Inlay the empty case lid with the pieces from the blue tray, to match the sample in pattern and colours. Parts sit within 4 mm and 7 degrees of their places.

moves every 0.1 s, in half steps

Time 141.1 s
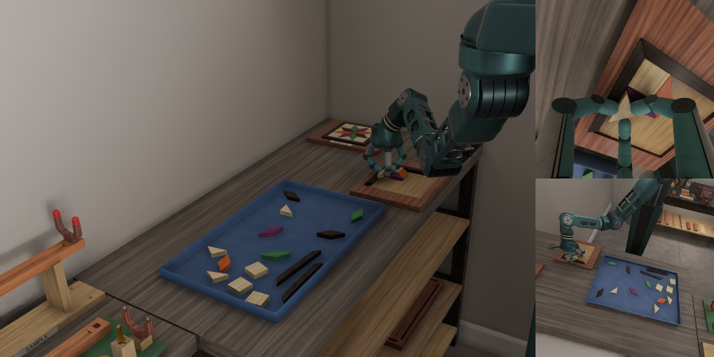C526 R578694646500600499583500444020t500481636i515509636m484509636e597650572

R501508504m500499499
R504506505m501499500
R504502507m501499500
Rm501499500
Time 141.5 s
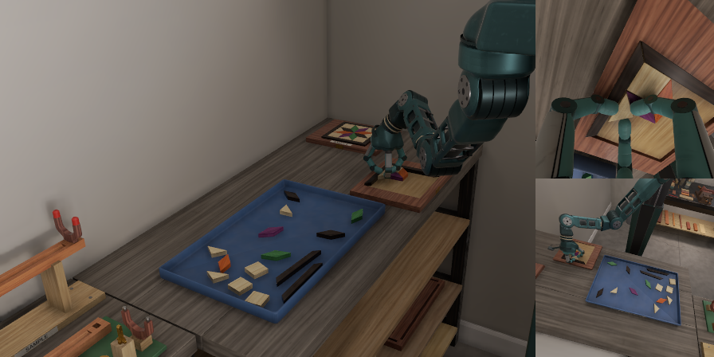C526 R578696647500600499583500444020t500481636i515509636m484509636e597649573

R501500502m501498499
Rm501498499
Rm501498499
Rm501499499
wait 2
Ri500499500m500499500
hold
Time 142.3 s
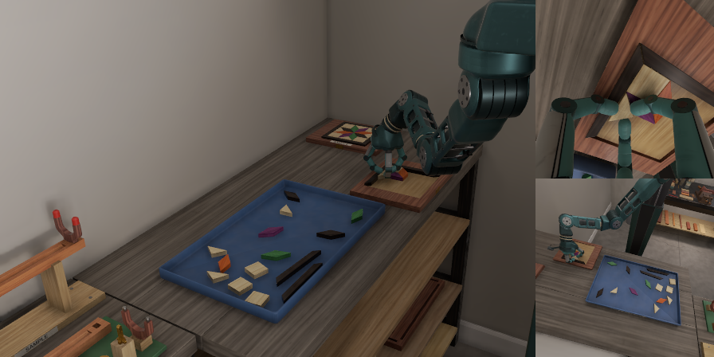C526 R579696647500600499583500444020t500481636i515509636m484509636e597649573

Rt500499500i501501500m499501500
Rt500498500i502501500m498501500
Rt500497500i503502500m497502500
Rm498501500
